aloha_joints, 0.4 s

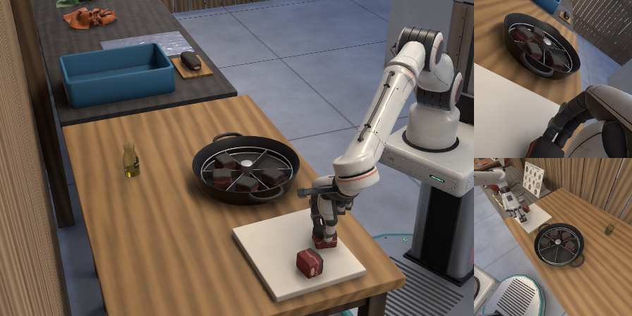R joints -16 46 69 -62 118 105, 644 61 65, -1 0 -100, -59 -81 1, 38, tips 22 38 176, 33 97 178, 9 97 177, -14 57 89, -30 56 80. Torso joints 495. Camera 1654 835 1042, -58 -63 -52, -72 69 -2
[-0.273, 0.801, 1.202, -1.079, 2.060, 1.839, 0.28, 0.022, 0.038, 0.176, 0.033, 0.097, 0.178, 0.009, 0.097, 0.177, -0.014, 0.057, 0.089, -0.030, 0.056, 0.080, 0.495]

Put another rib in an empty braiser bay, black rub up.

[-0.260, 0.734, 1.186, -1.153, 2.180, 1.740, 0.16, 0.022, 0.043, 0.175, 0.033, 0.093, 0.177, 0.008, 0.095, 0.176, -0.014, 0.058, 0.082, -0.030, 0.058, 0.075, 0.495]
